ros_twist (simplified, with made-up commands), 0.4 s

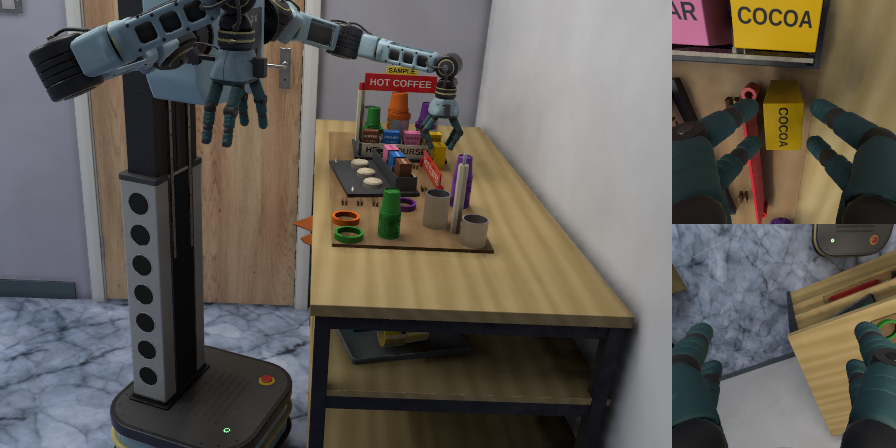R 319 -411 309, 0 0 -100, 0 100 0, 112, tips 19 -66 131, 19 66 131, -19 66 131, -19 -66 131. L 497 491 83, 0 0 -100, 91 41 0, 41, tips 19 29 131, 19 -29 131, -19 -29 131, -19 29 131. Base. Camera 857 -1428 619, -30 87 -39, 94 35 6

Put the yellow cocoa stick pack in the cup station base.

right_twist: {linear: {x: 0.000, y: 0.000, z: 0.000}, angular: {x: 0.00, y: 0.00, z: 0.00}}
right_gripper: {position: 0.112}
right_thumb: {thumb_x: 0.000, thumb_y: 0.000, thumb_z: 0.000}
right_index: {index_x: 0.000, index_y: 0.000, index_z: 0.000}
right_middle: {middle_x: 0.000, middle_y: 0.000, middle_z: 0.000}
right_ring: {ring_x: 0.000, ring_y: 0.000, ring_z: 0.000}
left_twist: {linear: {x: 0.000, y: 0.000, z: -0.009}, angular: {x: 0.00, y: 0.00, z: 0.00}}
left_gripper: {position: 0.042}
left_thumb: {thumb_x: 0.000, thumb_y: 0.000, thumb_z: 0.000}
left_index: {index_x: 0.000, index_y: 0.000, index_z: 0.000}
left_middle: {middle_x: 0.000, middle_y: 0.000, middle_z: 0.000}
left_ring: {ring_x: 0.000, ring_y: 0.000, ring_z: 0.000}
cmd_vel: {linear: {x: 0.000, y: 0.000}, angular: {z: 0.000}}
